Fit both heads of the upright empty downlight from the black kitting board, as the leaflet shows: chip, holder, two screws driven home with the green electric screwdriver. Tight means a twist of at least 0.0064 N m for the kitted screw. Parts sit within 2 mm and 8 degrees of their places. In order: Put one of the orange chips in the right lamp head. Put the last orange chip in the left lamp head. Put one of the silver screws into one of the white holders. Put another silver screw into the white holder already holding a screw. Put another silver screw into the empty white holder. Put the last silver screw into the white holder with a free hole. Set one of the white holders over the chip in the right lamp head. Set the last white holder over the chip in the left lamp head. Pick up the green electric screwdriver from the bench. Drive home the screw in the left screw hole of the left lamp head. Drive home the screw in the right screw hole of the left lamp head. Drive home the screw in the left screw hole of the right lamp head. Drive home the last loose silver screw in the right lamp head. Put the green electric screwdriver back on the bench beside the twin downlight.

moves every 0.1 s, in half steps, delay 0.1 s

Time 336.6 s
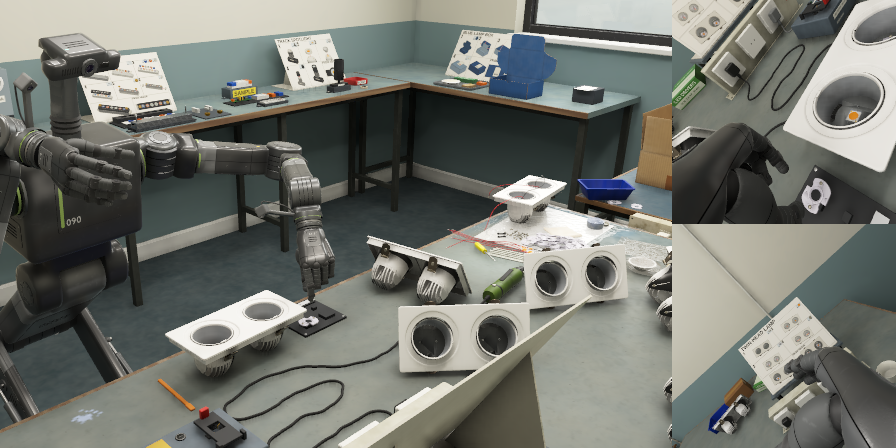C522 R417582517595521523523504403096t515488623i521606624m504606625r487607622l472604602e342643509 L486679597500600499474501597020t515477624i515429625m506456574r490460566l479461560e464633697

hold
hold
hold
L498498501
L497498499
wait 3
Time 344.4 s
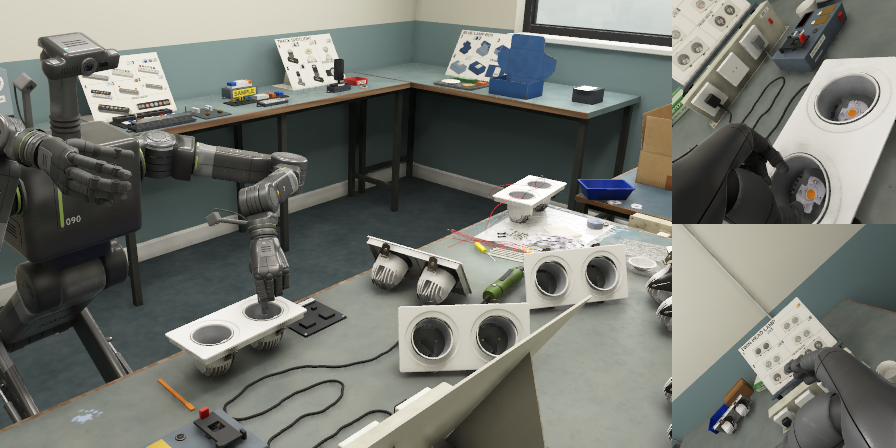C522 R417582517595521523523504403096t515488623i521606624m504606625r487607622l472604602e341643510 L463674577500600499473501596019t514477625i515429625m506457571r490459563l478460557e469635678

L498428501m500500502
L499444503m500500502r500500502l500501501
L499466503
L498484501m500499501r500501501
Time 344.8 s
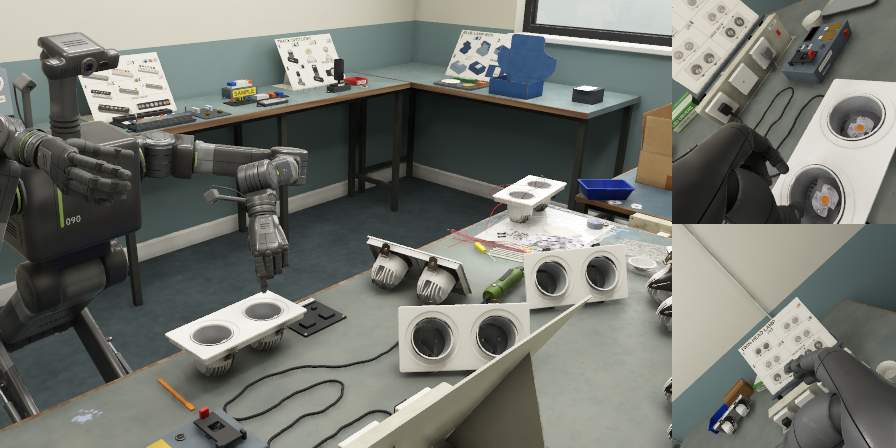C522 R417582517595521523523504403096t515488623i521606624m504606625r487607622l472604602e341643510 L463662577500600499474501596019t514477625i515429625m506457573r490459565l478460558e470630677

L498494501l501500501
hold
hold
Lt505498500i500496500m500500501
Lt528486498i500479499m499498517r500501505l500501501
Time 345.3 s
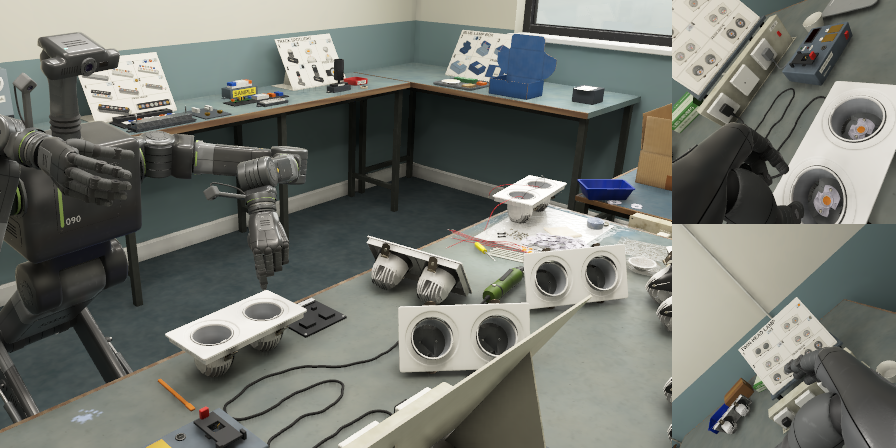C522 R417582517595521523523504403096t515488623i521606624m504606625r487607622l472604602e341643510 L463661577500600500474500596019t515477625i515429625m506456574r490460566l479460559e470629676

Lt548465486i504452491m497473545r498491535l499500516
Lt547447469i508439477m496421544r494449554l492480539
Lt521439457i509456478m499401514r493405531l483437537
Lt495451462i508478484m501419482r495411501l479423512
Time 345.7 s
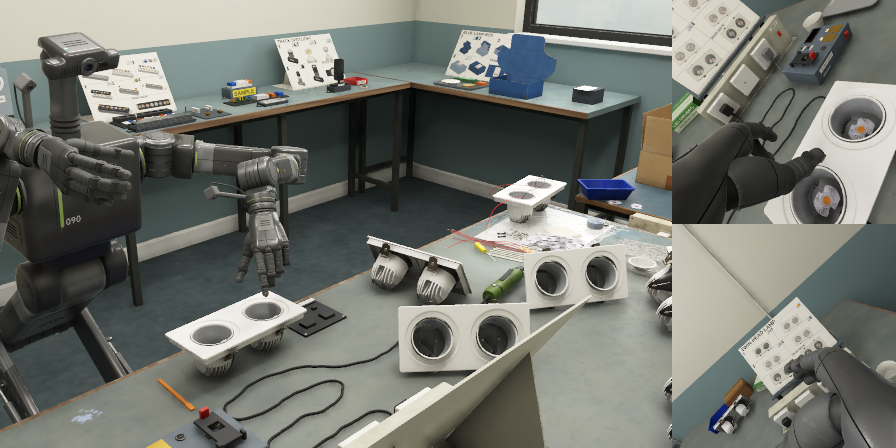C522 R417582517595521523523504403096t515488623i521606624m504606625r487607622l472604602e341643510 L463661577500600500473500596034t572425596i522367608m502386625r485412621l472440600e470629676

Li504492493r498449482l487441489
Lt492491493i502498498m501489490r500487491l496477487
Lt496503506i502507506m500521515r500506504
Lt492511514i502518514m500580518r503553516l503522512
